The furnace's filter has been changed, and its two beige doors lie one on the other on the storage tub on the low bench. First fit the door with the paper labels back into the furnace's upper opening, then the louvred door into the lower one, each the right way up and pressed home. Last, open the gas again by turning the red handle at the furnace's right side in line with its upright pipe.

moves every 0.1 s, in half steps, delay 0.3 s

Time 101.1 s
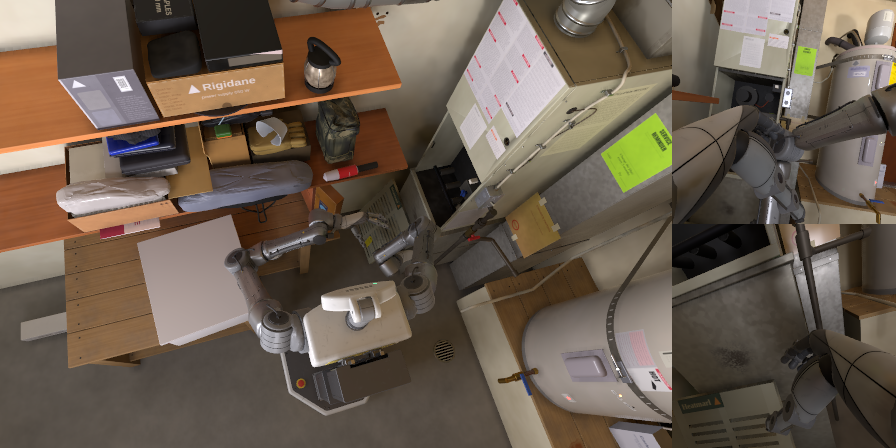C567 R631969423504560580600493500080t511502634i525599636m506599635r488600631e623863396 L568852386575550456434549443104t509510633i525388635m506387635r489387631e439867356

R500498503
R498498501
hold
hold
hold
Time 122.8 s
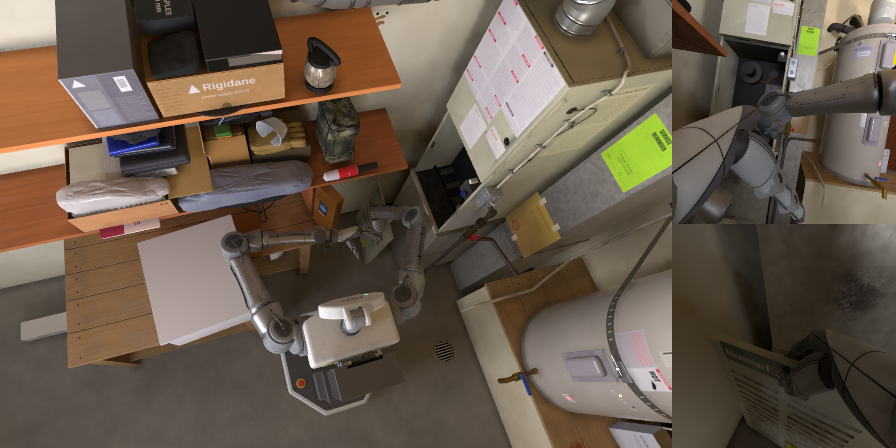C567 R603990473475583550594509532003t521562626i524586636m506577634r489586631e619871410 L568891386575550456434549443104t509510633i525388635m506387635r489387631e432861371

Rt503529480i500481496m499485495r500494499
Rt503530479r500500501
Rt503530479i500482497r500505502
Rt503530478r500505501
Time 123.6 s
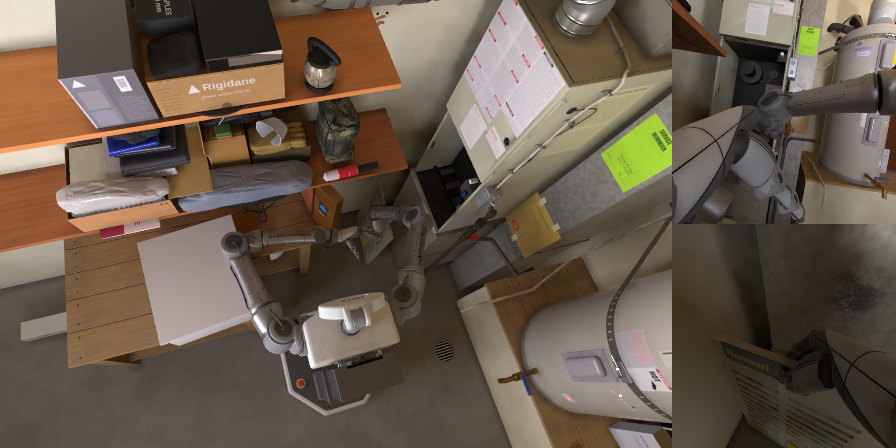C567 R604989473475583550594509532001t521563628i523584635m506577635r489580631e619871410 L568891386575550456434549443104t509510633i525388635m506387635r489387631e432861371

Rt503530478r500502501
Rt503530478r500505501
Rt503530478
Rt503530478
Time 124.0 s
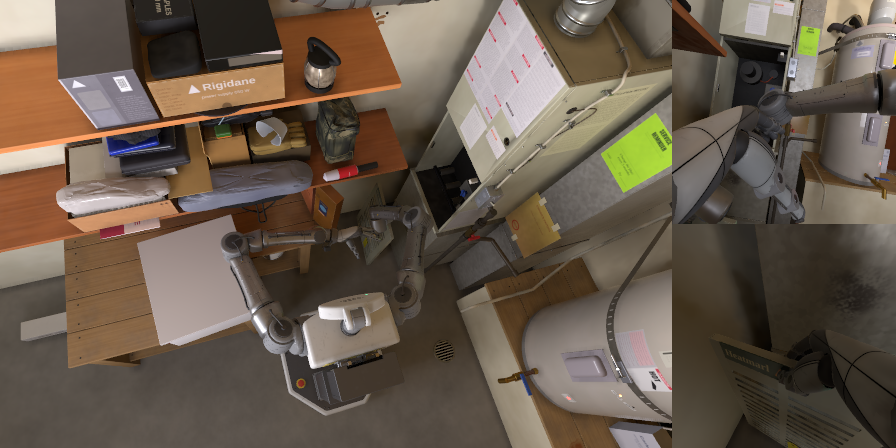C567 R604989473475583550594509532001t521563629i524584635m506577635r489575631e619871410 L568891386575550456434549443104t509510633i525388635m506387635r489387631e432861371

Rt503530478r500496499
Rt503530478r500495499
Rt503530478r500497499
Rt503530477r500503501
Rt503530477
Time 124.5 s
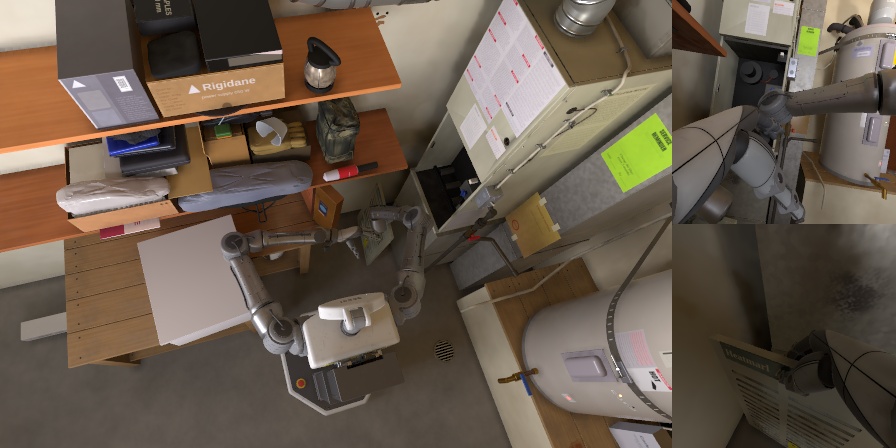C567 R604989473475583550594509532001t521563628i524584635m506577635r489579631e619871410 L568891386575550456434549443104t509510633i525388635m506387635r489387631e432861371

Rt503530477
R494502502t502530478m500483494r500501500
R488502501500500497500t502530478r500500499
R484502499t502530478r500499499
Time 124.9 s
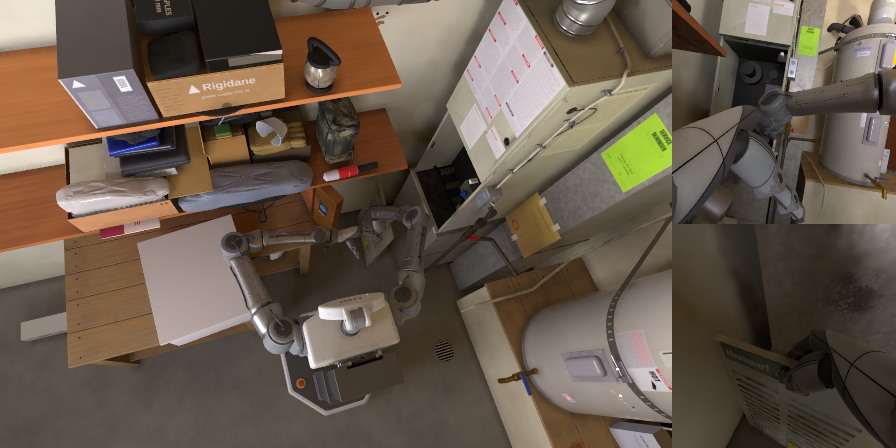C567 R604989473475583551594509532001t521563628i524584635m506577635r489579632e619871410 L568891386575550456434549443104t509510633i525388635m506387635r489387631e432861371

R483502501502500496500t502530477r500496499
R483502501t502530477r500495499
R483502501500498497500t502530477r500498500
R483502501500498497500t502530477r500504501
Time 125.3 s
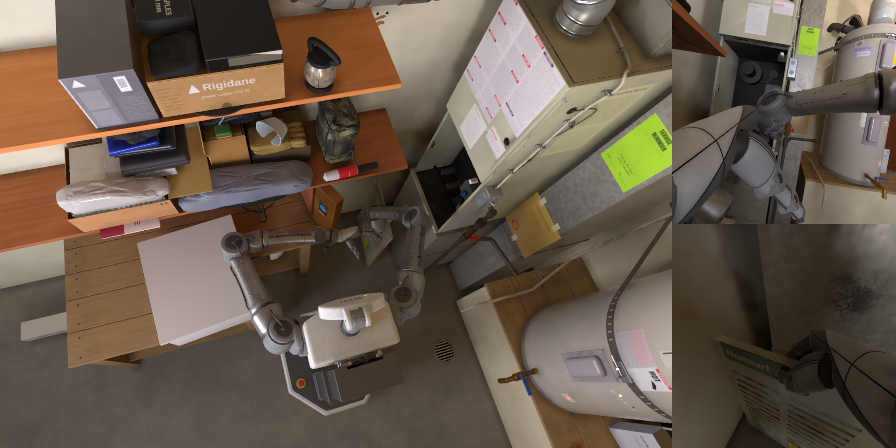C567 R602989473476583551595508531001t521563628i524584635m507577635r489579631e618871411 L568891386575550456434549443104t509510633i525388635m506387635r489387631e432861371

Rt502530477
Rt502530477
Rt502530477i500483498r500497499
Rt502530477r500495499
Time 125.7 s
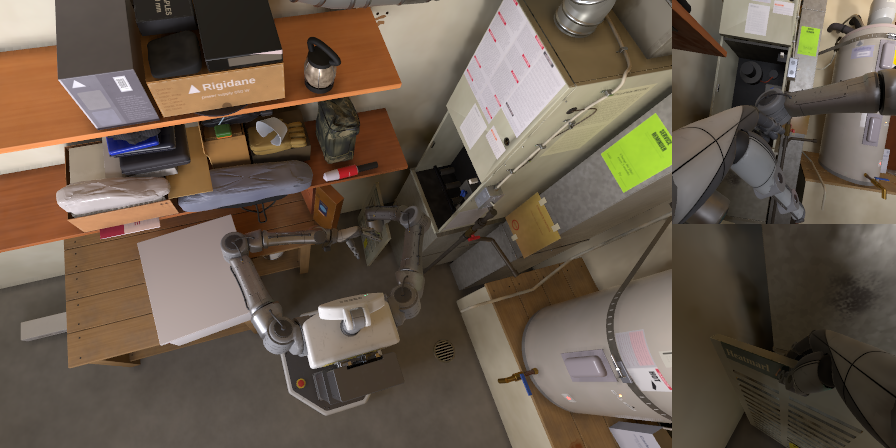C567 R600988472478583551595505532001t521563628i524584635m507577635r489577631e616871411 L568891386575550456434549443104t509510633i525388635m506387635r489387631e432861371

Rt502530477m499483494r500497499
Rt502530477i500482497r500503501
R495504504500500500500t502530477r500504501
R497498502t502530477
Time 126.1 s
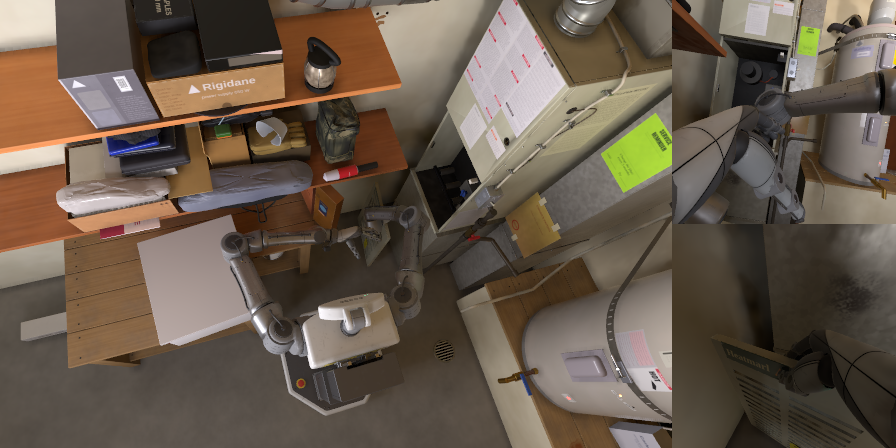C567 R599988472478583551595505532001t521563628i524584635m507577635r489578631e616871411 L568891386575550456434549443104t509510633i525388635m506387635r489387631e432861371

R498484501502498499500t502531477i500482498r500498500
R501468502502498496500t502531477r500496499
R503452500504498495500t502531476r500498499
R503440498504498495500t503532475r500503500
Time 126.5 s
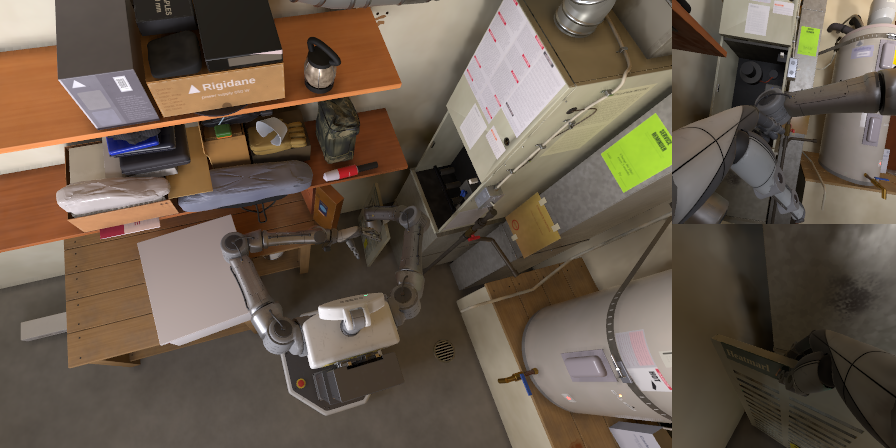C567 R599988472479583551595505531001t521563628i524584635m506577634r488580631e616871411 L568891386575550456434549443104t509510633i525388635m506387635r489387631e432861371

R504434492502498493500t503533475i500484498
R501448492t503533475r500499500e499462506
R501470494t503533474i500486498r500494499
Rt503534474r500495499
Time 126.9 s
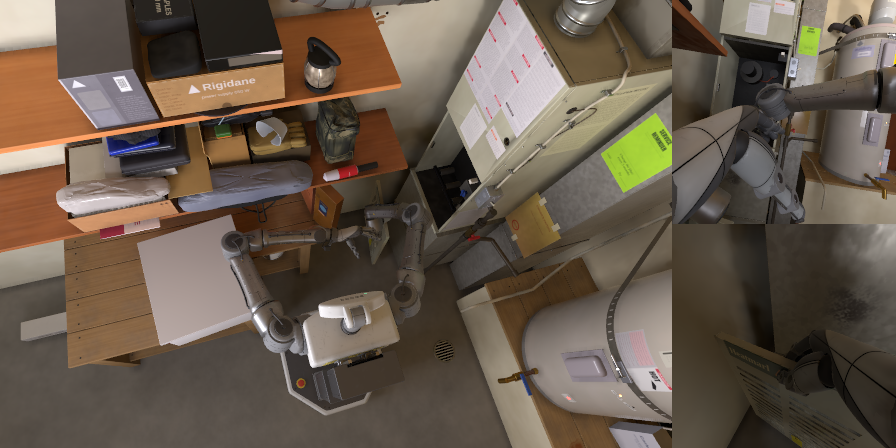C567 R600982472479583551594503533001t521562629i524583635m506577635r488578631e618865412 L568891387575550456434549443104t509510633i525388635m506387635r489387631e432861371

Rt503537474i500484497m500480492r500494499
Rt503537474m500481493r500498500
Rt503537473r500502501 L499498496
Rt503537472i500481497r500505501
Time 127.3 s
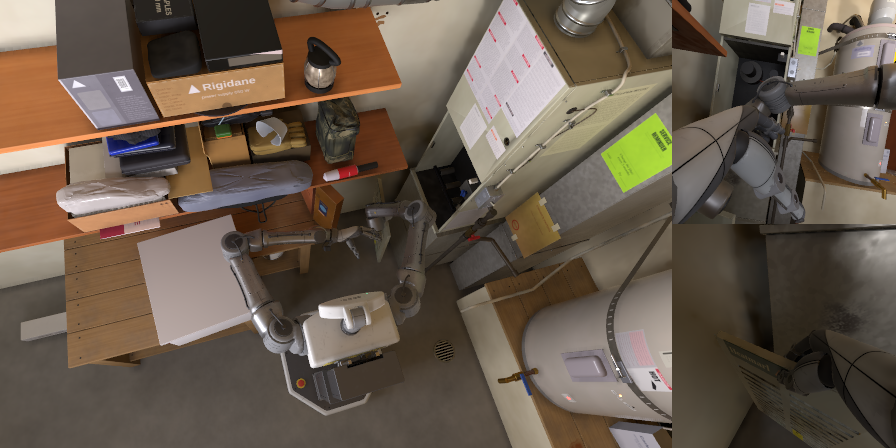C567 R600977471480583551594502534001t521562629i524582635m506577635r489575630e619860412 L568891386575550456434549443104t509510633i525388635m506387635r489387631e432861371

Rt503537473
R500488497t503537472r500499500
R500488497502500496500t503537472i501482497m500481492r500494499
Rt503538472
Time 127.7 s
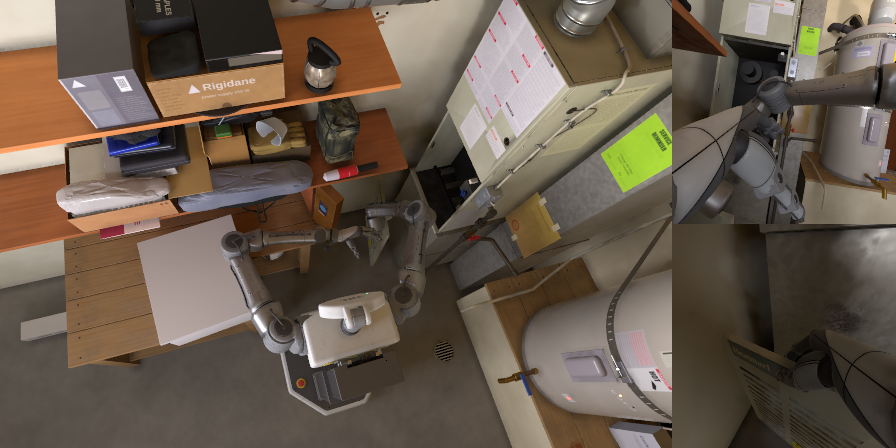C567 R600977471479583551594503534001t521563630i523584635m506576635r488576631e619860412 L568891386575550456434549443104t509510633i525388635m506387635r489387631e432861371

Rt503538471i501484497r500503501
Rt503538471r500505501
Rt503538471
Rt503538471r500499499
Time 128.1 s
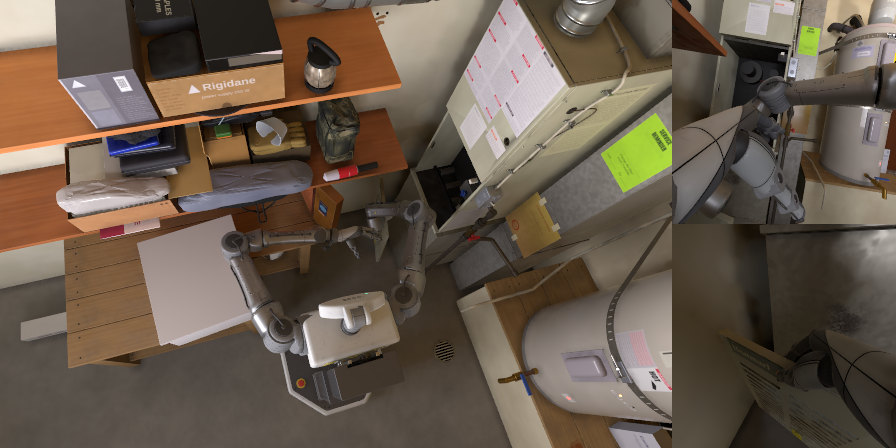C567 R600977472480583552594502534001t521562630i523582635m506577636r488574631e619860412 L568891387575550456434549443104t509510633i525388635m506387635r489387631e432861371

Rt503538471i500482498r500494498
Rt503538471r500493499
Rt503538471m500480492r500498500
Rt503538470i501482497r500505501
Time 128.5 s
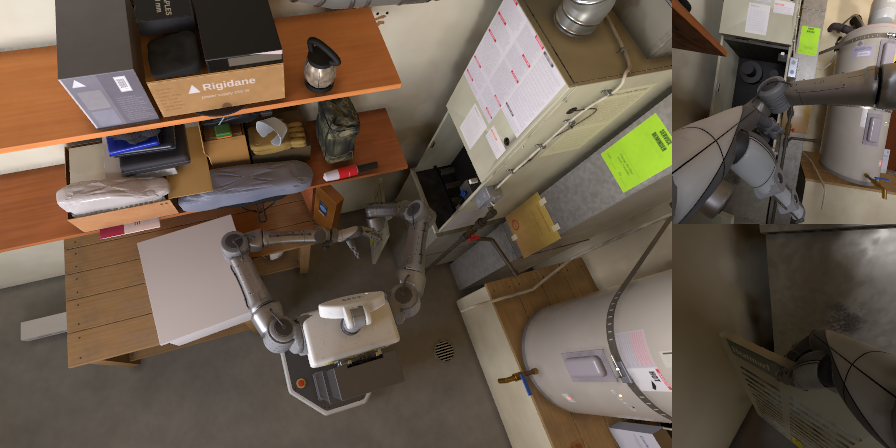C567 R600977472480583551594502534001t521563630i523583635m506576636r488578631e619860412 L568891387575550456434549443104t509510633i525388635m506387635r489387631e432861371

Rt503538470
Rt503538470r500503501
Rt503538470r500494499
Rt503538470m499480491
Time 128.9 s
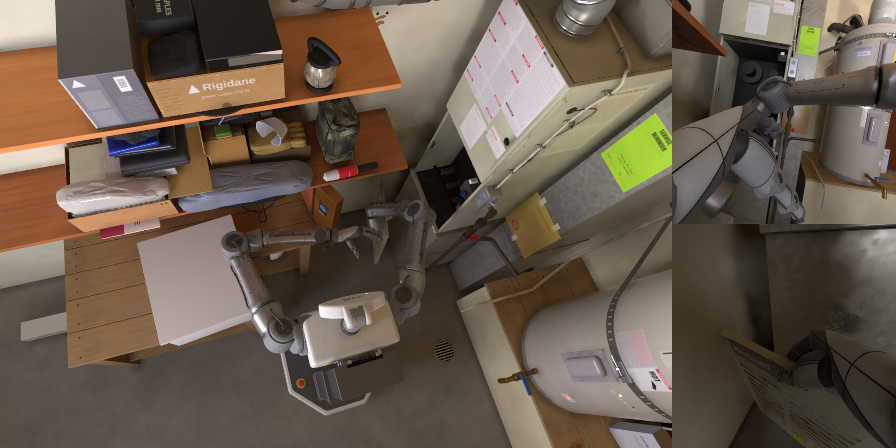C567 R600977472480583551594502534001t521563630i523583635m506577636r488574631e619860412 L568891387575550456434549443104t509510633i525388635m506387635r489387631e432861371

Rt503539469r500499500
Rt503539469r500505501
Rt503539469
R499488496t503539469r500502500
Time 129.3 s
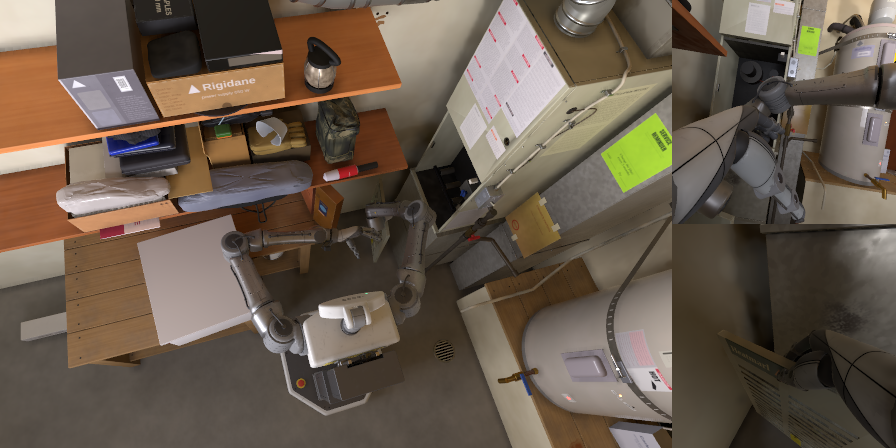C567 R600977472480583551594502534001t521563630i524583635m506577636r488574631e619860412 L568891387575550456434549443104t509510633i525388635m506387635r489387631e432861371

R499484496t503539469r500496499
R503470490t503539469r500493498
R509452485502498496500t503539469r500496499
R514432479502496496500t502539469r500504501
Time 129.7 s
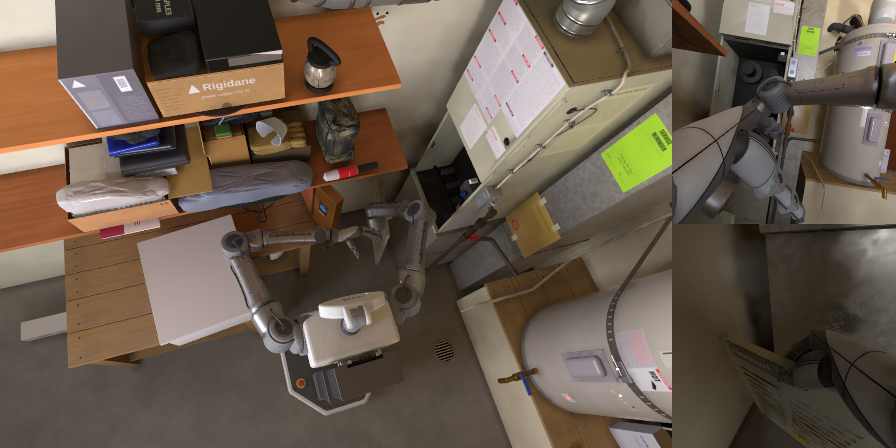C567 R600977472480583551594502534001t521563630i524583635m506577635r488578631e619860412 L568891387575550456434549443104t509510633i525388635m506387635r489387631e432861371

R518418474502496496500t503539468
R521408468502496496500t502539468r500503501
R523402467500494497500t502539468r500497499
R521400468500494497500t502539468r500495499e540426476
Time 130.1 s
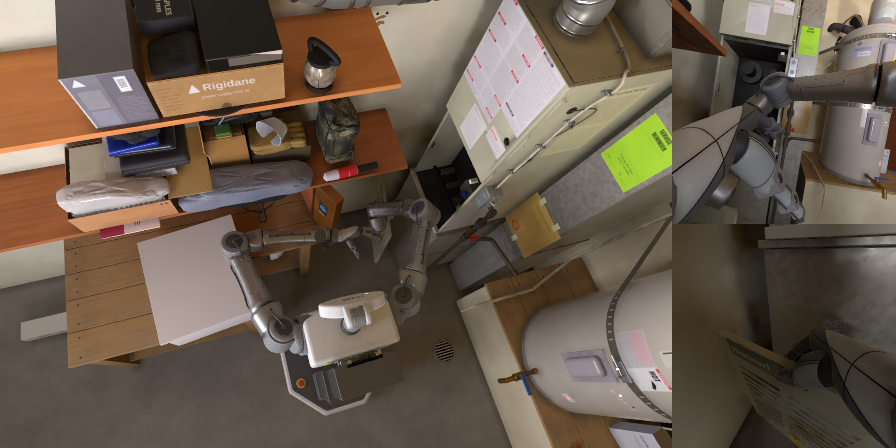C567 R601969469479583552594502535001t521563630i524584635m506576635r488575631e623854412 L568891387575550456434549443104t509510633i525388635m506387635r489387631e432861371

R521400468502494496500t502539468r500497499e539430472
R521400468502494496500t502539468r500503501
R521398468500494497500t502539468r500504501e566442448
R519398470500494497500t502539469r500502500e569448442
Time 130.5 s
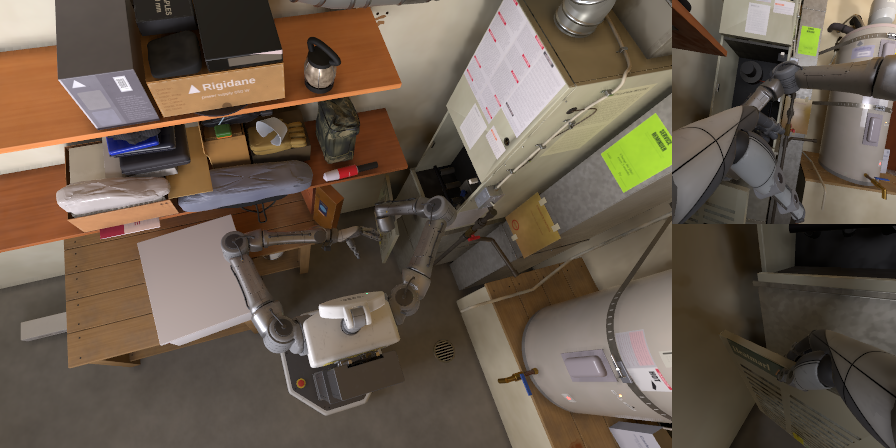C567 R606951463477583551592502538001t521563630i524583635m506577635r488575631e633838407 L568891386575550456434549443104t509510633i525388635m506387635r489387631e432861371

R519398472503494498500t502539469i500481497r500498499e560448441
R516396475t502539469r500495499e559454436
R516396475502496496500t502539469r500495499e563466428
R514394479502496496500t502539469r501500500
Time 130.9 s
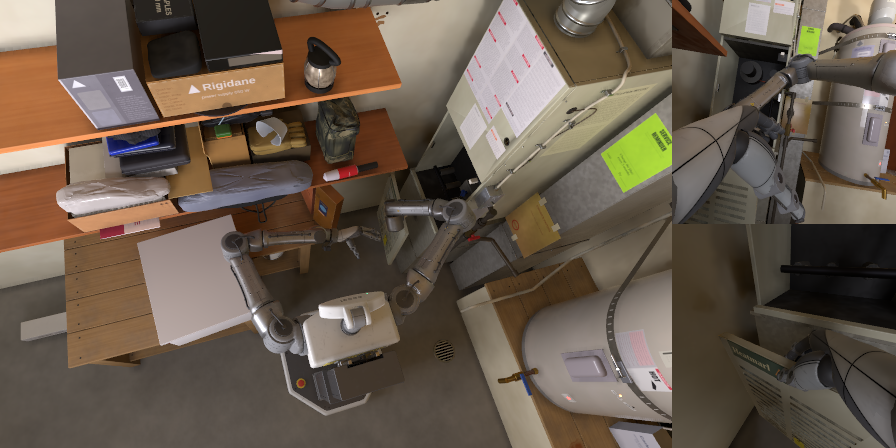C567 R611932457475583550591502542001t521563630i524584635m506577635r488577631e647824396 L568891386575550456434549443104t509510633i525388635m506387635r489387631e432861371

R512392480500496497500t502539468r500505501
R509390483500496497500t502539468
R509390485503496498500t502539469r500499500
R509390488503496498500t502539469r500493498
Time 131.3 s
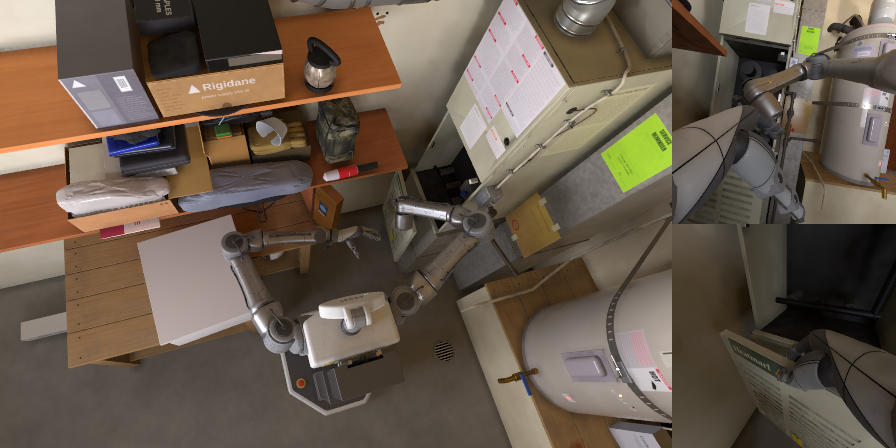C567 R614912453474583550590501545001t521563630i523584635m506577635r489574630e660816381 L568891386575550456434549443104t509510633i525388635m506387635r489387631e432861371

R505390491t502539469r500494499
R505390494502498496500t502539469r500502501e515490463
R502388496t502539468r500505501e509488470
R502386496t502539469
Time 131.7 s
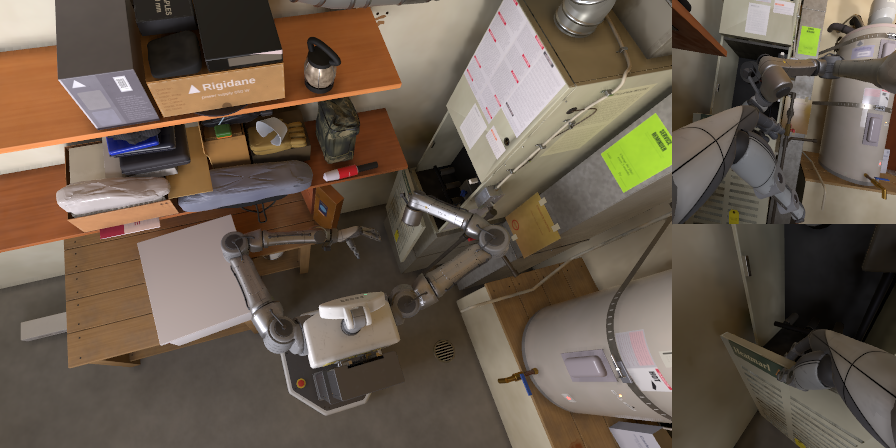C567 R617891450473583549588501547001t521563630i523584635m505577635r489574630e670813366 L568891386575550456434549443104t509510633i525388635m506387635r489387631e432861371

R502388496t502539469r500501500
R503388498503498498500t502539469r500493499
R500388497t502539469
R500388497t502539469r500501500
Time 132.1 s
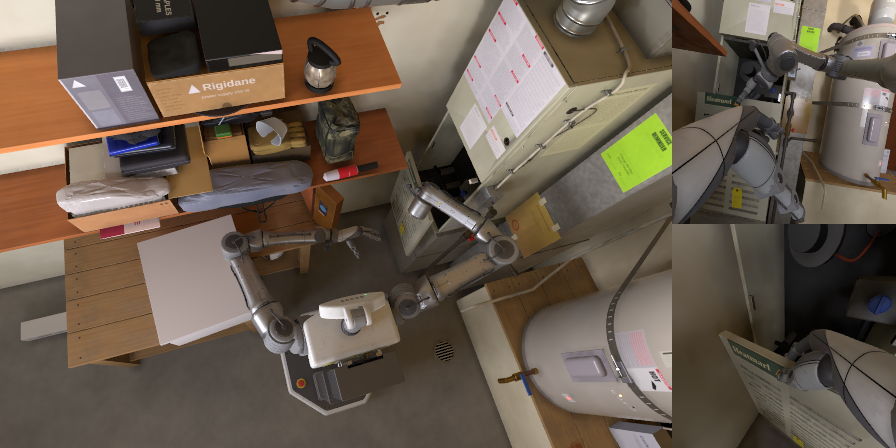C567 R618870450473583549588501547001t521563630i523584635m506577635r489578631e674812358 L568891386575550456434549443104t509510633i525388635m506387635r489387631e432862371

R500388497504500495500t502539468r500505501 L502496499
R500392497t502539468 L519494505504500502500
R500396497t502539469r500500499e485472507 L541490514506500505500
R500400497502498496500t502539469r500496499e483472508 L558488519509500508500
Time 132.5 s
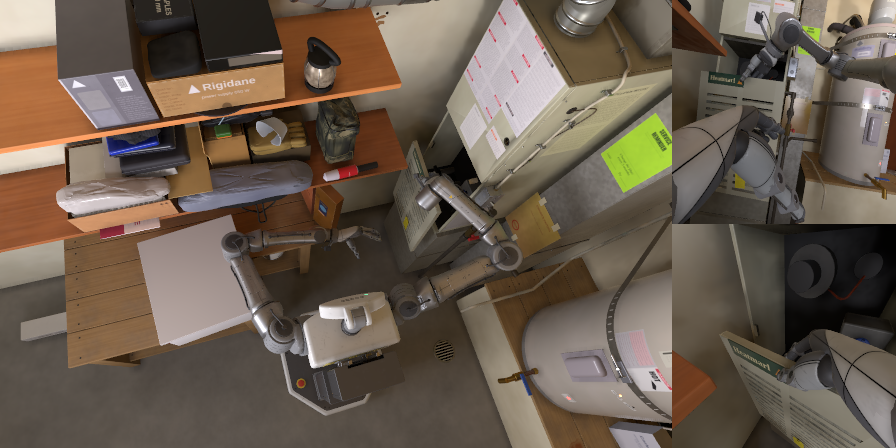C567 R619848450472583549588501548001t521563630i523584635m506577635r489574631e674810355 L568891386575550456434549443104t509510633i525388635m506387635r489387631e432862371

R499404498504498495500t502539469r500495499e482472509 L564488521510500510500
R499410498t502539469e480472510 L567486521510500510500
R497412500504500495500t502539468r500504501e479470512 L567486524510500510500
R496414498504500495500t502539468e477470513 L566486522510500510500
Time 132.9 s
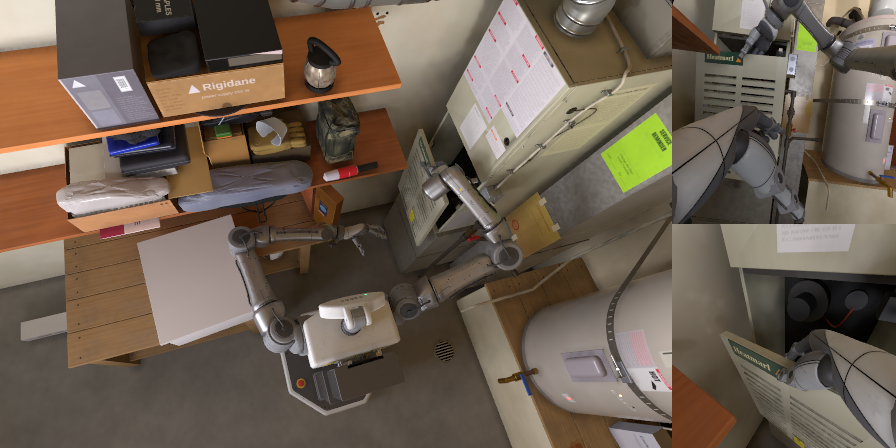C567 R619828450473583549587500548001t521563630i523584635m506577635r488576631e672806355 L576890390573554458432549445104t509510633i525388635m506387635r489387631e440855376

R496416498502500493500t502539469e477470513 L567486521512500509500
R497418500t502539469r500497499e476470511 L567484521512498509500
R497424500504500495500t502539469r500494499e477472510 L564486521510498510500
R496438498t502539469r500496499e481478508 L555488518509498508500
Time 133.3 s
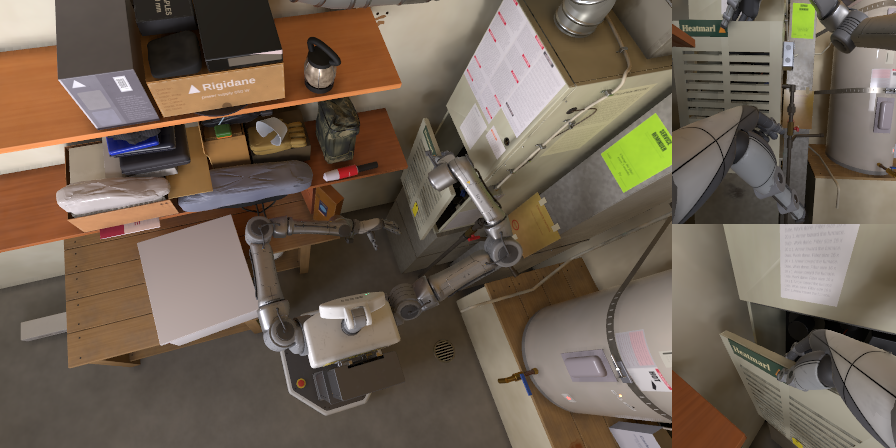C567 R619811452474583549587498549001t521563630i523584635m506576635r488577631e668800357 L590888396568562461428547449104t509510633i525388635m506387635r489387631e457844382

R496452495504500495500t502539469r500504501e485482507 L544490514508500507500
R496470495t502539469e491490505 L523492507
R496484495t502539469e496496501
Rt502539469r500497499e498500501 L496498495502498499500
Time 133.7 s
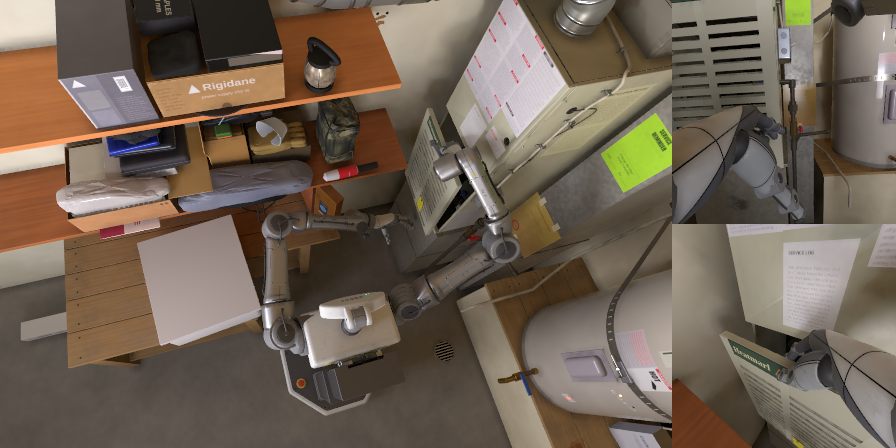C567 R619798453475583549587497549001t521563630i523584635m506576635r488573631e664795359 L604886401563569465425545453104t509510633i525388635m506387635r489387631e474835384

Rt502539469r500494499 L496498495
Rt502539469r500496499
Rt502539469r500503501
Rt502539469r500505501
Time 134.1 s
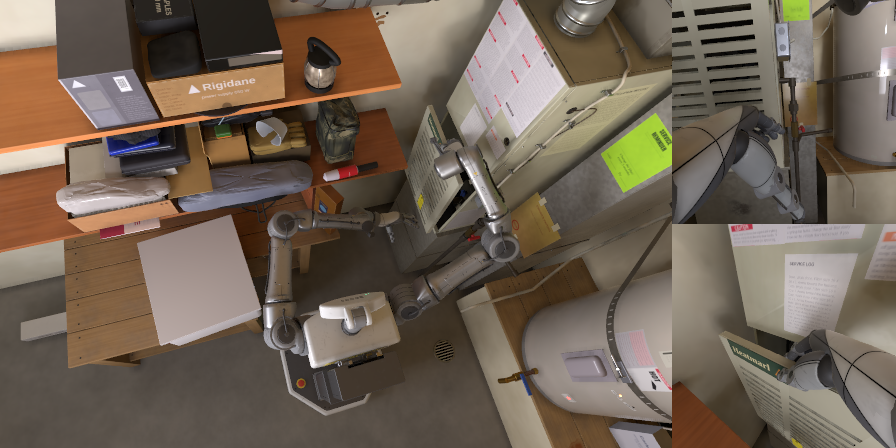C567 R619795453475583550587497549001t521563630i523584635m506576635r488577631e663793359 L607886402562571467424545453104t509510633i525388635m506387635r489387631e478833384

Rt502539469
Rt502539469r500499499 L496494495
Rt502539469r500494499
Rt502539469r500494499
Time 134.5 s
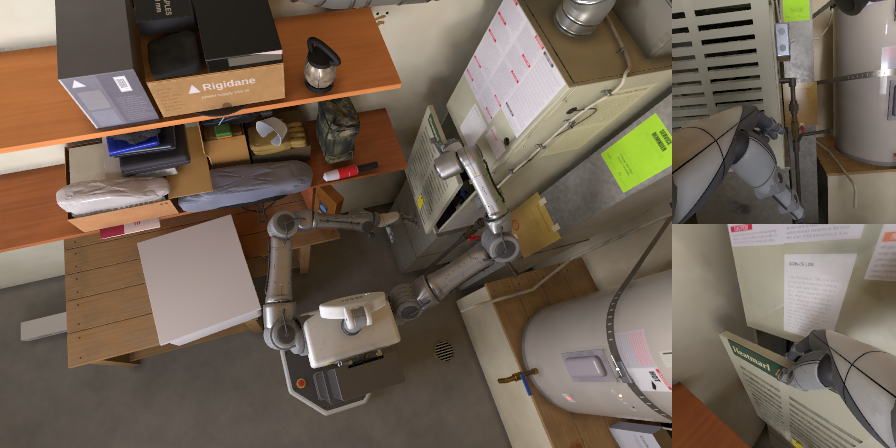C567 R619795453475583550587497549001t521563630i523584635m506576635r488576631e663793359 L607886402563571467424545453104t509510633i525388635m506387635r489387631e478833384

Rt502539469r500499500
Rt502539469m500480491r500505501
Rt502539469
Rt501539469r500503500 Lt501490503i500494498m500497500
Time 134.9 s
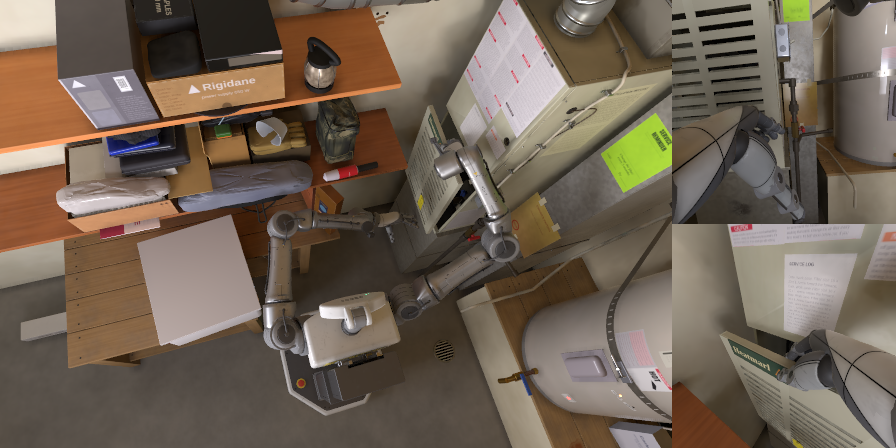C567 R619795453475583550587497549001t521563630i523584635m506576635r488573631e663793359 L607886402563571467424545453104t509510633i525388635m506387635r489387631e477833384

Rt501539469r500497499 Lt506461505i502481491m500485498r499493498
Rt501539469r500493498 Lt513425495i503466479m499471492r497481493
Rt501539469 Lt519404469i503467476m498461483r494465481
Rt501539469r500502501 Li502476478m498465479r494469480
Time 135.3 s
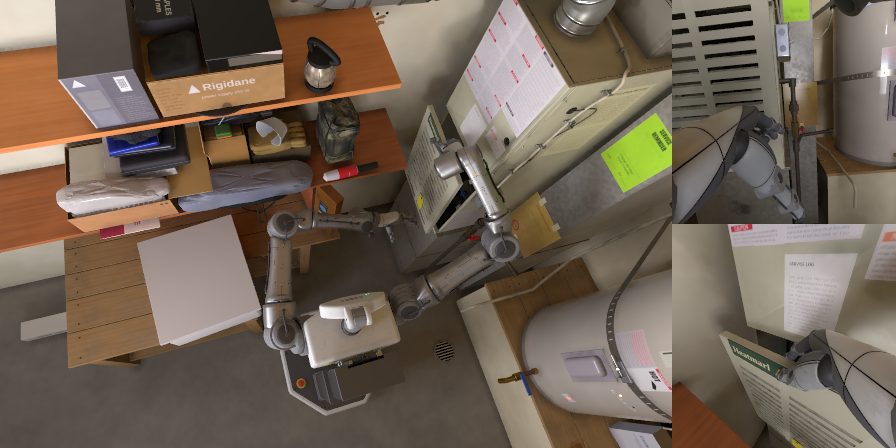C567 R619795453475583550587497549001t521563630i523584635m505576635r488578631e663793359 L607886402563571467424545453104t509507634i525386634m507387635r489387631e477833384

Rt501539469r500506502 Li501490489r496484488
Rt501539469r500504501 Lm500491491r498491491
Rt501539469r500501500 Lt501495495i500500499
Rt501539469r500496499 Lt501495495i500500499
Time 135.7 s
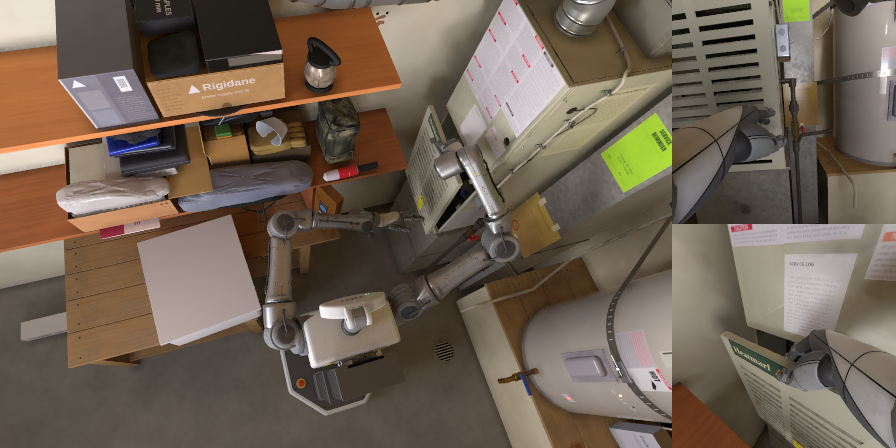C567 R619795453475583550587496549001t521563630i523584635m505576635r488573630e663793359 L607886402563571467424545453048t527410615i528349609m505344619r483353614e477833384

Rt501539469r500496499 Li500500499
Rt501539469r500498500 Li501496495
Rt501539469r500503501 Li501495494
Rt501539469
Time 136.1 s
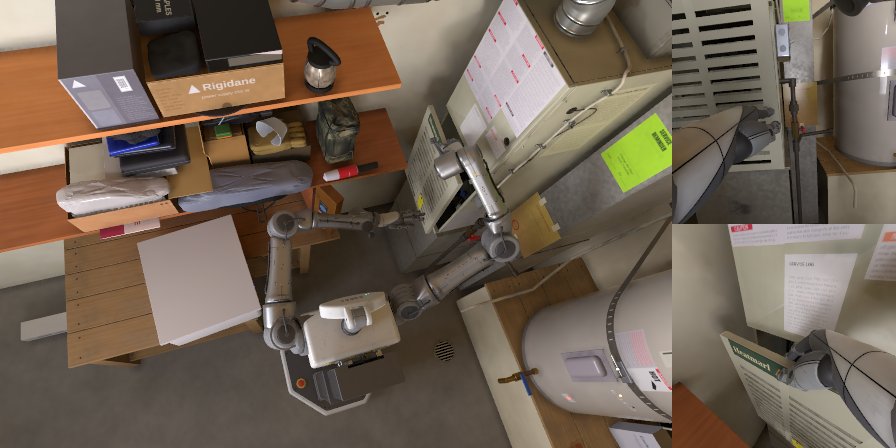C567 R619795453475583550587497549001t521563630i523584635m505576635r488577631e663793359 L607886402563571467424545453041t530399605i528349610m505335610r481344606e477833384

Rt501539469
Rt501539469
Rt501539469r500499499
Rt501539469
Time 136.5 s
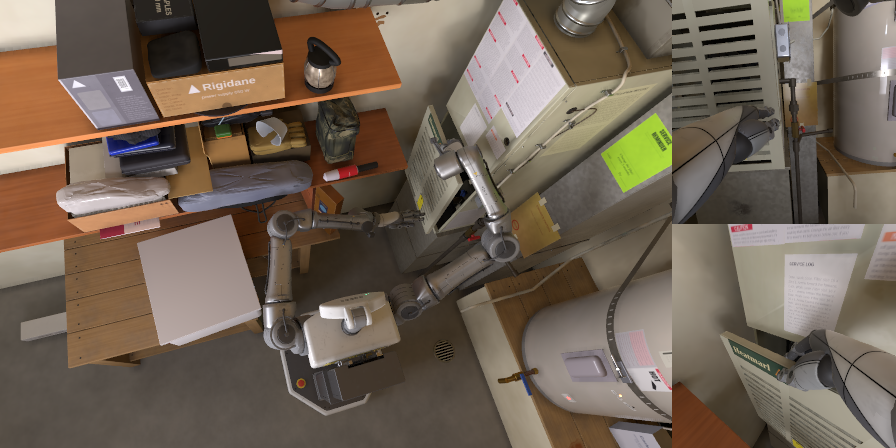C567 R619795453475583550587496549001t521563630i523584635m505576635r488577632e663793359 L607886402563571467424545453038t530396601i529349609m505335610r481344606e477833384

Rt501539469r500498499
Rt501539469r500497499
Rt501539469
Rt501539469r500499500
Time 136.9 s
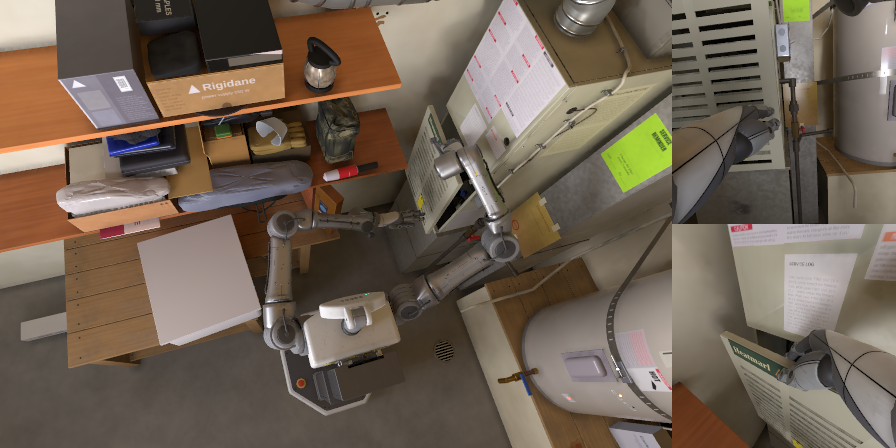C567 R619795453475583550587497549001t521563630i523584635m505576635r488576631e663793359 L607886402563571467424545453038t530396601i529348609m505335610r481344606e477833384

Rt501539469r500502501
Rt501538469
Rt501538469r500502501
Rt501538469
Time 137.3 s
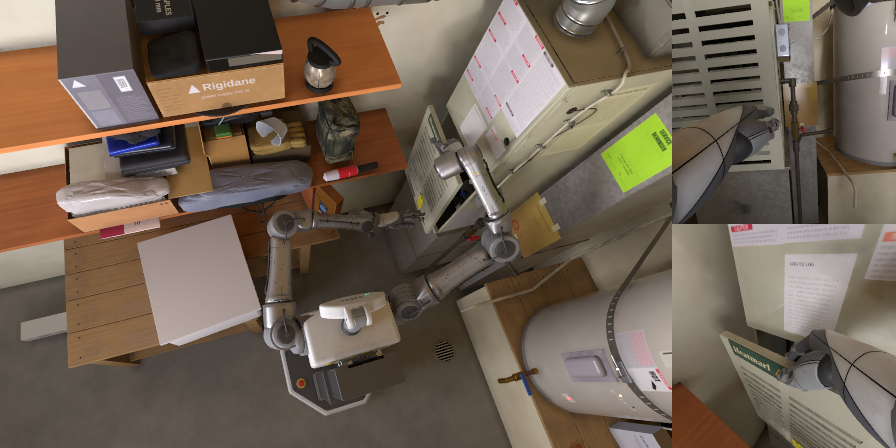C567 R619795453475583550587496549001t521563630i523584635m505576635r488574630e663793359 L607886402563571467424545453038t530396601i529348609m505335610r481344606e477833384

Rt501538469
Rt501538469r500501500
Rt501538469
Rt501538469
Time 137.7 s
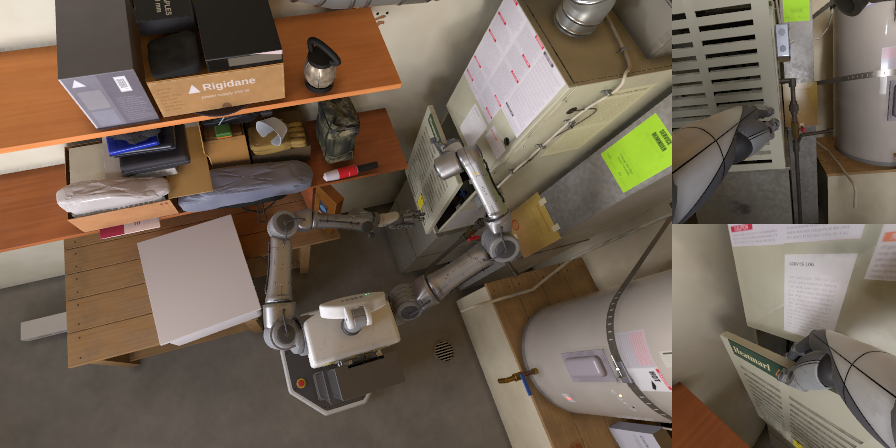C567 R619795453475583550587497549001t521563630i523584635m505576635r488576631e663793359 L607886402563571467424545453038t530396601i529348609m505335610r481344606e477833384

Rt501538469r500498499
Rt501538469r500497499
Rt501538469
Rt501538469
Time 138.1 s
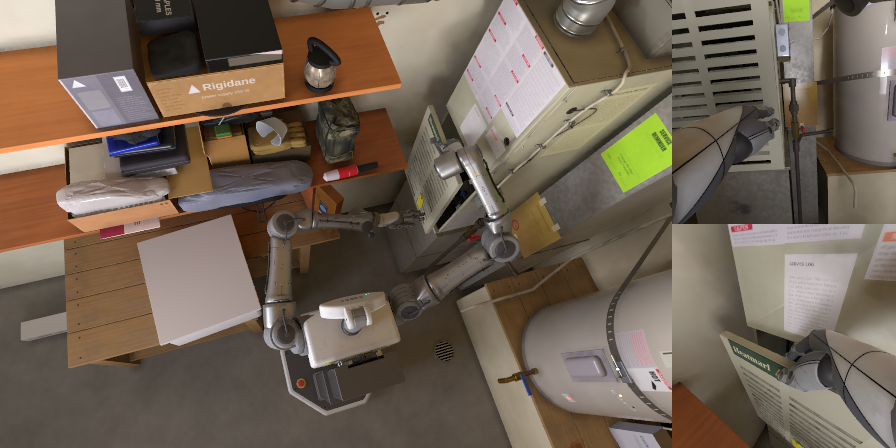C567 R619795453475583550587496549001t521563630i523584635m505576635r488577631e663793359 L607886402563571467424545453038t530396601i529348609m505335610r481344606e477833384

Rt501538469r500502501
Rt501538469
Rt501538470r500503501
Rt501538470
Rt501538470r500500499
Rt501538470m501480491r500498499
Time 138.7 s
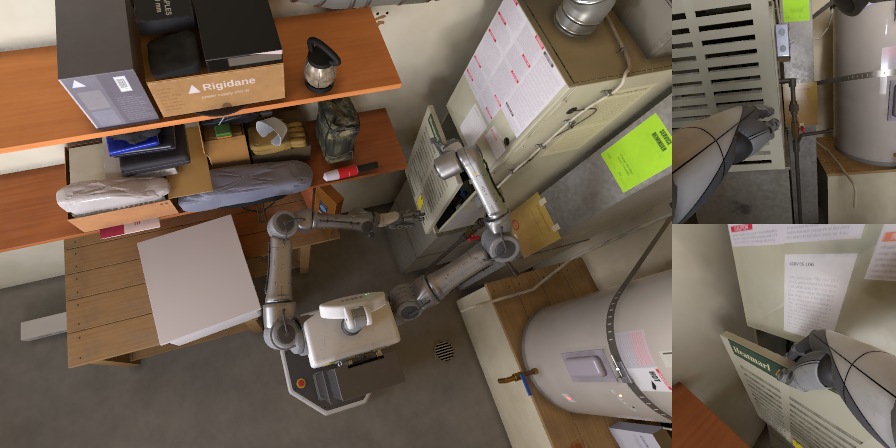C567 R619795453475583550587496549001t521563630i523584635m505576635r488576631e663793359 L607886402563571467424545453038t530396601i529348609m505335610r481344606e477833384

Rt501538470r500496499
Rt501538470r500496499
Rt501538469r501500500
Rt501538469r500504501
Rt501538469
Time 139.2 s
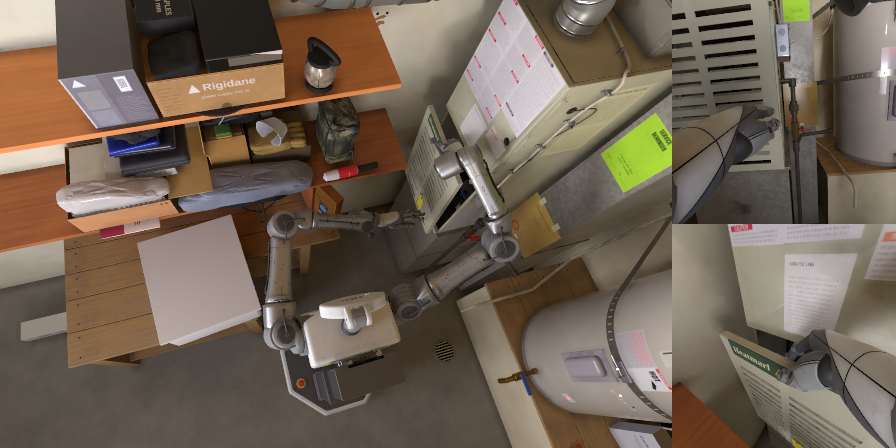C567 R619795453475583550587496549001t521563630i523584635m507576635r488575631e663793359 L607886402563571467424545453038t530396601i529348609m505335610r481344606e477833384

Rt501538469r499500500
Rt501538470r500496499
Rt501538470 L500498500
R499492493502500493500t501538469r501500500 L503498510500496500500
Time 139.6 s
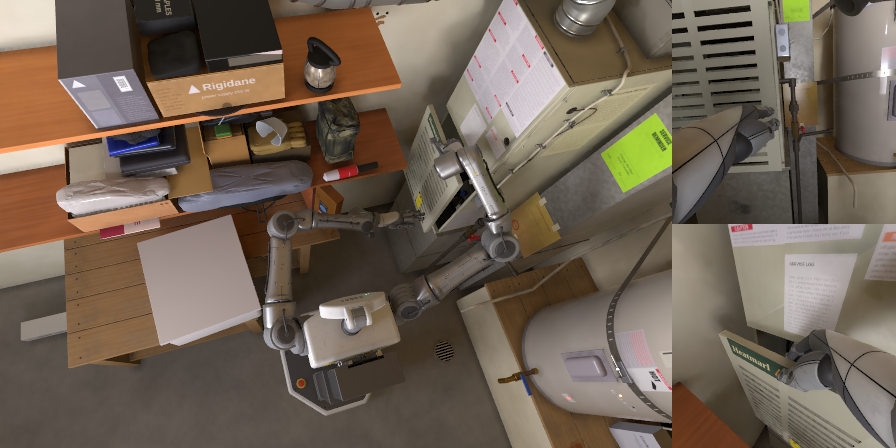C567 R619795453475583550587496549001t521563630i523584635m507576635r489577631e663793359 L607886402563571467424545453038t530396601i529348609m505335610r481344606e477833384

R502496493504498489500t501538469r500504501 L506498521500492500500
R504496495504496489500t501538469 L508498527502492499500
R504496495504496489500t501538470i501480497r499500500 L511498530502492499500
R502496493504498489500t501538470r500496499 L509498528500490500500
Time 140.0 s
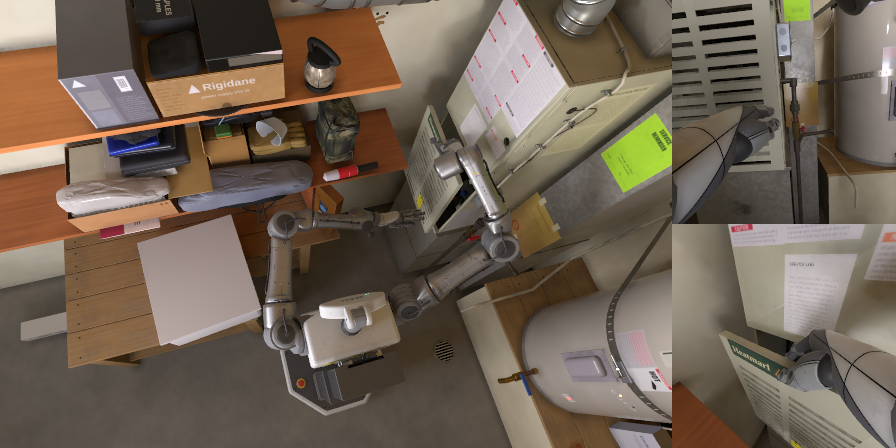C567 R619796453476583550587496549001t521563630i523584635m507576635r489574630e663793359 L607886404563571468425545452038t530396601i529348609m505335610r481344606e478833384

R502496493504498489500t501538470 L508498529500490500500
R502496493504496489500t501538470r501500500 L508498529503490500500i500497496
R501496494504496489500t501538470r500504501 L508500529503490500500
R501496494504498489500t501538470 L508498529500490500500
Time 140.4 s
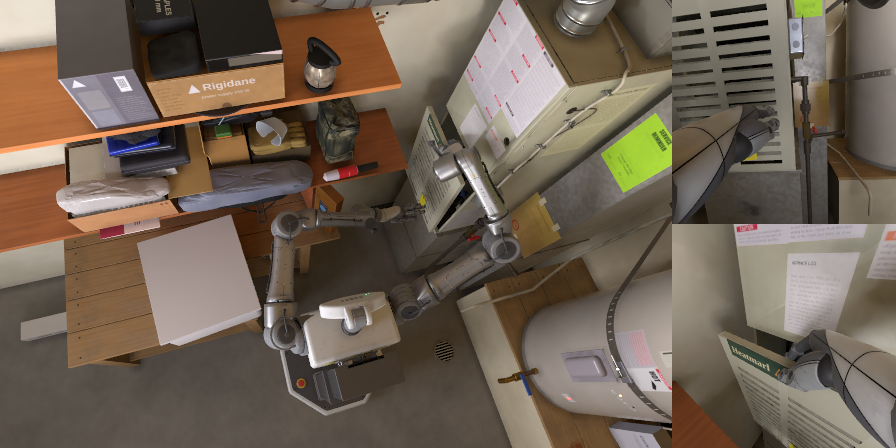C567 R620797453480584551586490551001t521563630i523584635m507576635r488575631e664795359 L610886411565570472428545447038t530396601i529348609m505335610r481344606e482833384

R501494494504498489500t501538470r500501500 L509498528500492500500
R499492493t501538470i501479497m499481492r500496499 L507498525502492499500
R498490491502500493500t501538470i501478497r500495499 L505498519502492499500
R497488492t501538470r500498500
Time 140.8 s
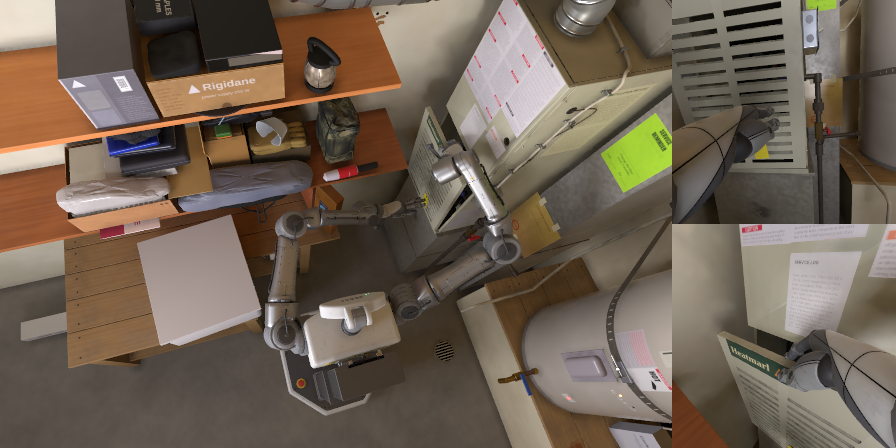C567 R621799453483584552584485552001t521563630i523585635m507576635r489577631e665796358 L612887418567571476432545443038t530396601i528348609m505335610r481344606e486832384

R497488492504500495500t501538470r500504501 L499496498
R498488494t501538470 L498496497
Rt501538470
Rt501538470r500498499
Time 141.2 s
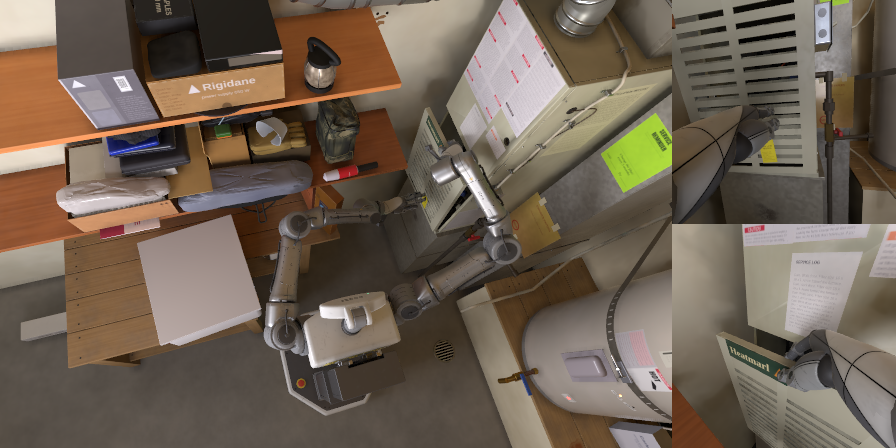C567 R622800453484584552583483553001t521563630i523586635m507575635r489573630e665796358 L614887423568571479434545440038t530396601i528348609m505335610r481344606e489832384

Rt501538470r500495499
R495486491t501538470i501477496
Rt501538470r500501500
R495486491t501538470r500505501
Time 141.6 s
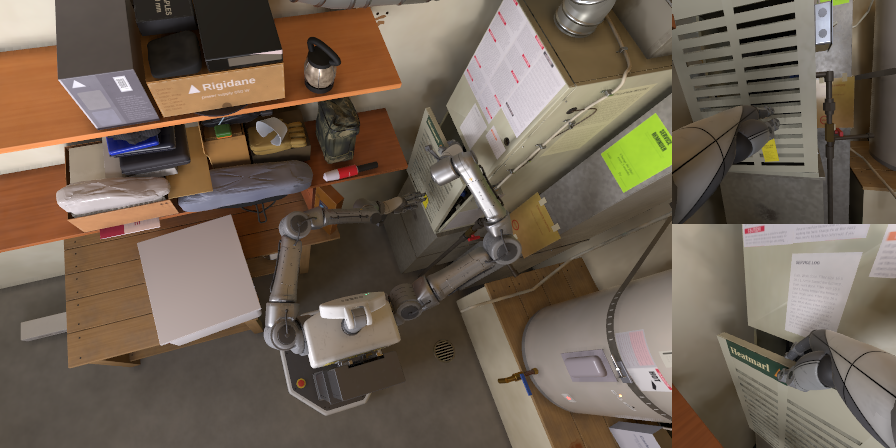C567 R622800454485584552583483553001t521563630i523586635m507575635r489577631e666796358 L614887423568571480434545440038t530396601i528348609m505335610r481344606e489832384

Rt501538470
Rt501538470r500499500
Rt501538470r500495499
Rt501538470
